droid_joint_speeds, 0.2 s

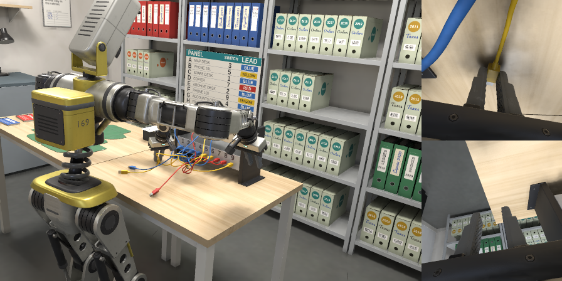R joints 75 108 -85 121 75 -53 29, 362 -485 186, 49 -9 -87, 17 98 0, 29. L joints 82 5 -116 67 74 -75 130, 519 78 22, 19 32 -93, -86 50 0, 15. Torso joints 442. Base. Camera -805 -940 647, 84 46 -30, 50 -86 7

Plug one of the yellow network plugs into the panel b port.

[0.00, 0.00, 0.00, 0.00, 0.00, 0.00, 0.00, 0.74, 0.21, 0.07, 0.13, 0.27, 0.08, -0.22, 0.06, 1.00, 0.000, 0.000, 0.000, 0.00]
